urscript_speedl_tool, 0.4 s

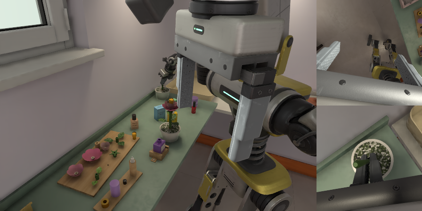R 34 540 1369, -32 87 38, 77 0 64, 5. L 62 138 227, 0 100 0, -36 0 93, 110. Base. Camera 655, 0 46 89, 100 -1 0

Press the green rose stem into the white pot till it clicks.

speedl(in_tool([-0.013, 0.001, 0.028, 0.00, 0.00, 0.00]), a=5) # right
rq_move(254) # right
speedl(in_tool([0.000, 0.000, 0.000, 0.00, 0.00, 0.00]), a=5) # left
rq_move(0) # left
set_base([0.000, 0.000, 0.000])
